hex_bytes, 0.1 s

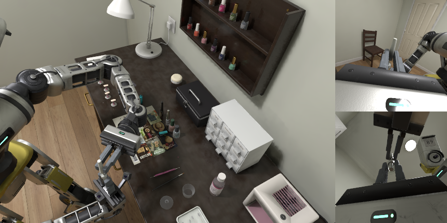R -151 647 298, 0 -100 0, -69 0 72, 19. L -149 588 304, -37 -6 -93, -93 -1 38, 13. Camera 889, 4 75 66, 100 -5 0

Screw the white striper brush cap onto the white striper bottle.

800800800800800800FFF7FB7FF800800800800FF3
